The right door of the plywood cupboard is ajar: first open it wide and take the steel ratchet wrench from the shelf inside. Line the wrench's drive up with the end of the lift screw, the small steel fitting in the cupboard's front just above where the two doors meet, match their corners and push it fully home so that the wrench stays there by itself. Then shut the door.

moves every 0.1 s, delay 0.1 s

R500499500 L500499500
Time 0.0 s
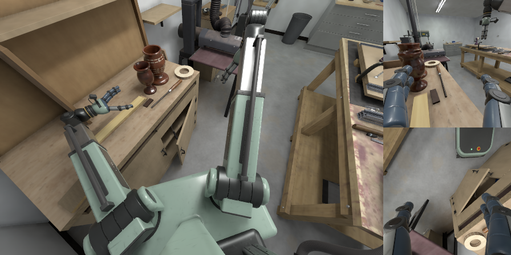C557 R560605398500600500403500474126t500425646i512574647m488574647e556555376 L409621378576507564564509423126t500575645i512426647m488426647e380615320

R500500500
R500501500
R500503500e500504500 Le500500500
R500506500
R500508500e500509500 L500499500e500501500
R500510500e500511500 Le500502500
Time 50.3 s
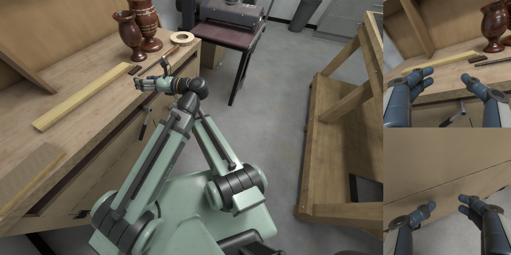C557 R463680412456574551575500566042t500470645i512529647m488529646e498630358 L447586363410517540544535583052t500535645i512467646m488466646e490584318

hold
R499499500
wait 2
R508496495t500489501i500509500m500509500
R519492489t500487501
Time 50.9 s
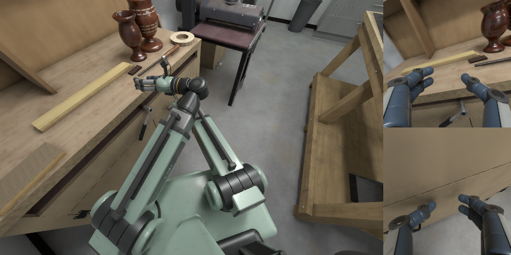C557 R463679412455573551575500566045t500468645i512531647m488531646e498630358 L447586363410517540544535583052t500535645i512467646m488466646e490584318

R532487482
R539484477t500497500
R538484477t500501499
R533487481
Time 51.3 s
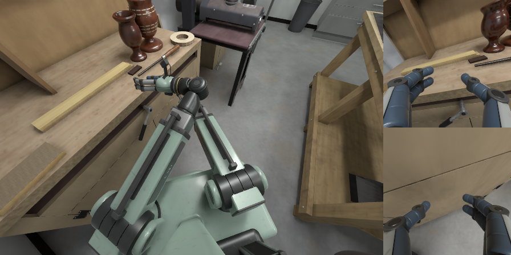C557 R473675406455573551575500566061t500459646i512538646m488538646e507626351 L447586363410517540544535583052t500535645i512467646m488466646e490584318

R522491488500499500500t500502500
Rt500501500
hold
R501499499
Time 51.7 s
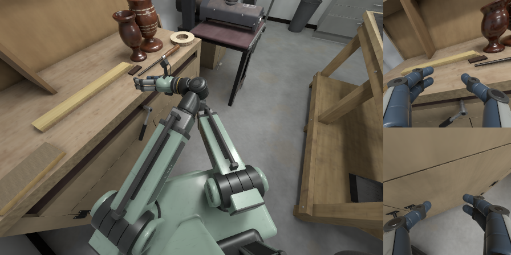C557 R478673403455573551575501566060t500461645i512538646m488538646e512625348 L447586363410517540544535583052t500535645i512467646m488466646e490584318

hold
hold
hold
hold
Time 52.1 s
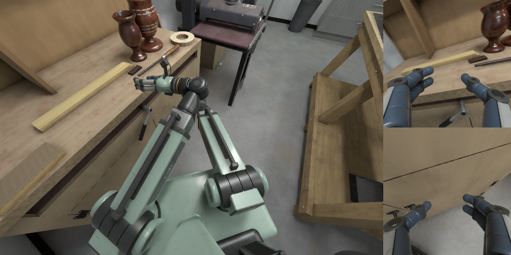C557 R478673403455573551575500566060t500461645i512538646m488538646e512625348 L447586363410517540544535583052t500535645i512467646m488466646e490584318

hold
hold
hold
hold
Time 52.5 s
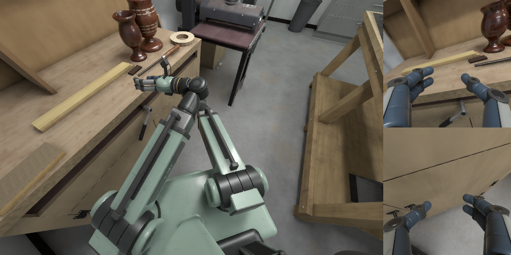C557 R478673403455573551575500566060t500461645i512538646m488538646e512625348 L447586363410517540544535583052t500535645i512467646m488466646e490584318

done
